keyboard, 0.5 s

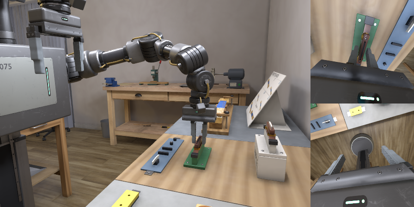R -223 5 519, 0 100 0, -38 0 -92, 110. L 147 271 725, 0 100 0, -93 0 37, 24. Base. Camera 339, 0 19 98, 100 3 0

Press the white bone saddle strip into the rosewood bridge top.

L> a44 r23 s15
